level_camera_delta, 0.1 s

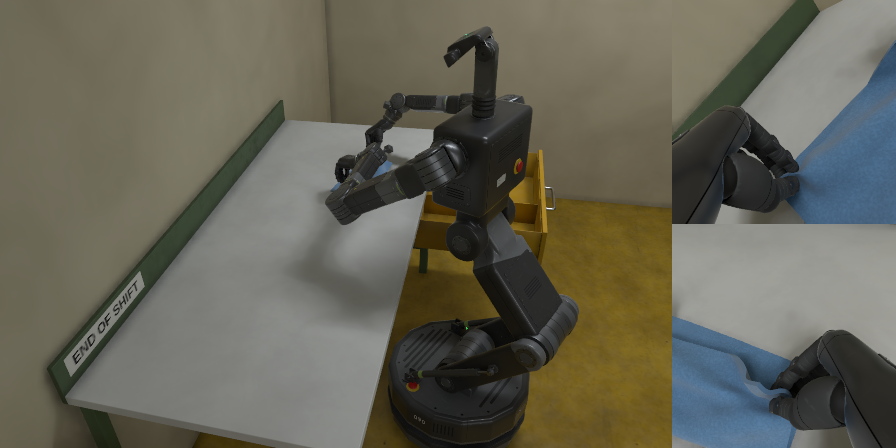R 104 1071 2096, -6 83 -56, -90 20 39, 0, tips 14 39 125, 20 54 126, 3 51 128, -13 47 122, -28 49 110. L -7 1075 1899, -20 96 21, 65 29 -71, 1, tips 14 -37 125, 20 -52 126, 4 -52 126, -13 -47 122, -28 -49 109. Base. Camera 1932, -3 56 83, 100 5 0

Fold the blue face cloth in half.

R484518510499500494500t504526490i500484494m502489494r500500500l500501500 L484520510504500503499t503476491i499515494m500506497r500500500l500499500 B500500500
